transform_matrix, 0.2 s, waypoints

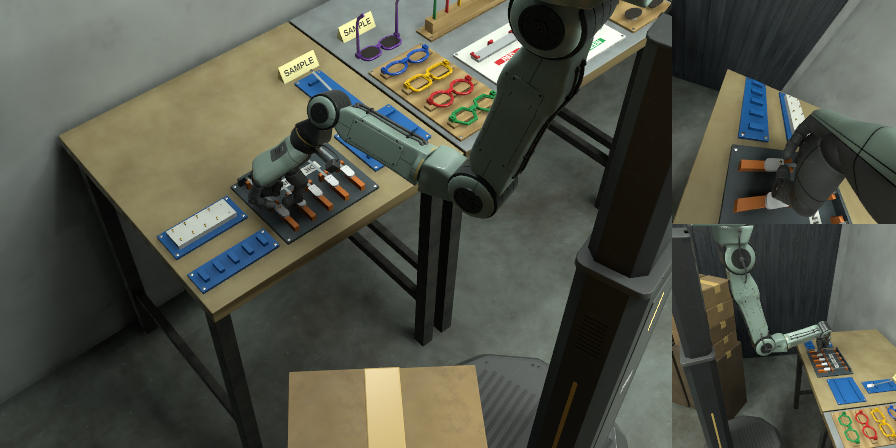R 579 100 23, 0 0 -100, 70 72 0, 3, tips 22 41 129, 24 72 131, 8 52 89, -13 48 79. Base. Camera -288 944 1324, 43 -50 -75, -80 -60 -5
matrix: -0.719 0.695 0.001 0.579 0.695 0.719 -0.004 0.100 -0.003 -0.002 -1.000 0.023; gripper: 0.003; thumb: 0.022 0.041 0.129; index: 0.024 0.072 0.131; middle: 0.008 0.052 0.089; ring: -0.013 0.048 0.079
base: 0.000 0.000 0.000

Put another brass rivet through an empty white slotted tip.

matrix: -0.719 0.695 0.002 0.586 0.695 0.719 -0.004 0.108 -0.004 -0.002 -1.000 0.032; middle: 0.008 0.053 0.090
